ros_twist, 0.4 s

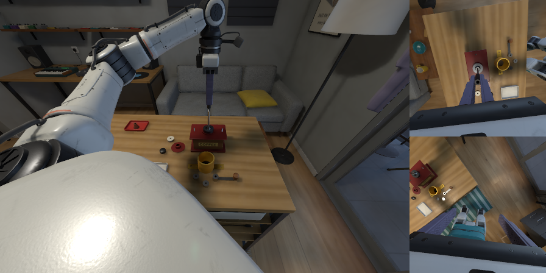R 370 -40 435, 0 0 -100, 0 -100 0, 128. L 481 416 250, 0 0 -100, -69 -72 0, 14. Base. Head 47 42. Camera 127 61 505, 51 54 -67, 73 -68 0

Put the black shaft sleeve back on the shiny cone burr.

right_twist: {linear: {x: 0.000, y: 0.000, z: 0.000}, angular: {x: 0.00, y: 0.00, z: 0.00}}
right_gripper: {position: 0.128}
left_twist: {linear: {x: 0.000, y: 0.000, z: -0.022}, angular: {x: 0.00, y: 0.00, z: 0.00}}
left_gripper: {position: 0.000}
cmd_vel: {linear: {x: 0.000, y: 0.000}, angular: {z: 0.000}}
head: {pan: 0.00, tilt: 0.00}
